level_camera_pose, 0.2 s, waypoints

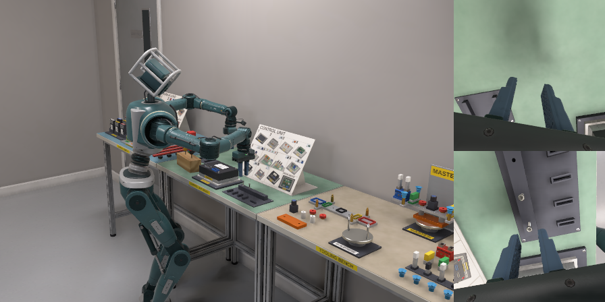R 81 787 2280, 0 100 0, -80 0 -60, 25. L 23 776 2750, 1 100 -1, 22 -1 -98, 35. Base. Camera 880, 0 28 96, 100 0 0
R520697820500600500420500440025 L506694937501600499522499402035 B500500500

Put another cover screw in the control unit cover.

R520702820500600500420501440025
